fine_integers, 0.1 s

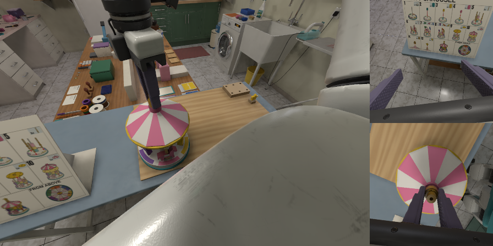R 391 -134 270, 0 0 -100, -100 6 0, 27. L 233 420 351, 65 0 -76, 0 -100 0, 128. Base. Head -37 52. Camera 130 -45 498, 49 -38 -78, -61 -80 0
39149,-13449,27006,-21576,22827,-24,2679,23347,41981,35101,29492,-34,10792,12800,0,0,0,-6512,9013

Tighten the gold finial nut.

39250,-13497,27027,-21654,22757,-25,4379,23378,41955,35102,29496,-39,10786,12800,-2,-1,-2,-6491,9010
